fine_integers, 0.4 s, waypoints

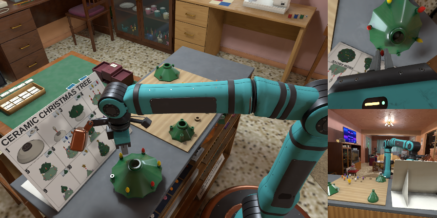R 579 146 126, 0 -1 -100, -59 81 -1, 11. Camera 227 590 812, 31 -67 -67, -91 -41 -1
57888,14640,12618,9740,-29858,151,1104

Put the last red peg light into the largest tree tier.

59153,22313,10408,9423,-30011,5,901
